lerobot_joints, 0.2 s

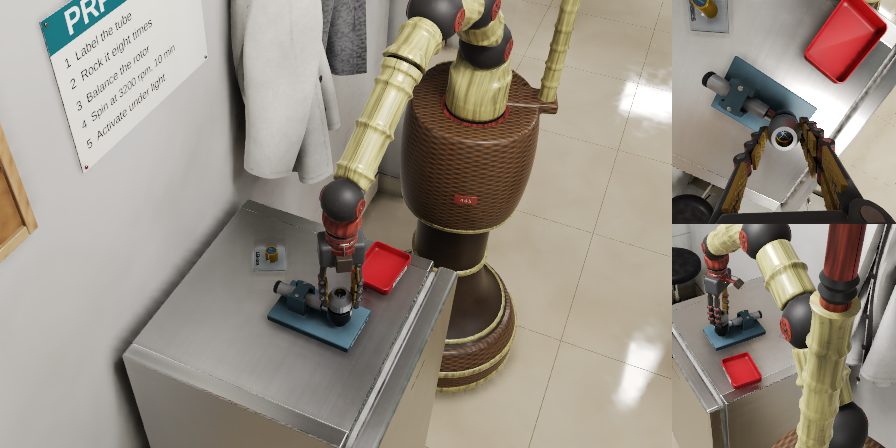R joints 23 39 20 68 0 53 -38, 687 -283 104, -1 0 -100, -26 97 0, 50. Torso joints 271. Base. Camera 1718 -182 1336, -71 -8 -70, -12 99 2
{"j1.pos": 23.3, "j2.pos": 39.3, "j3.pos": 20.2, "j4.pos": 67.7, "j5.pos": 0.0, "j6.pos": 52.8, "j7.pos": -38.5, "grip.pos": 38, "t1.pos": 271.2, "forward.pos": 0.0, "left.pos": 0.0, "turn_left.pos": 0.0}

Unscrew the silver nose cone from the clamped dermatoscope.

{"j1.pos": 23.3, "j2.pos": 39.1, "j3.pos": 20.1, "j4.pos": 67.7, "j5.pos": 0.0, "j6.pos": 53.1, "j7.pos": -40.4, "grip.pos": 30, "t1.pos": 271.2, "forward.pos": 0.0, "left.pos": 0.1, "turn_left.pos": 0.0}
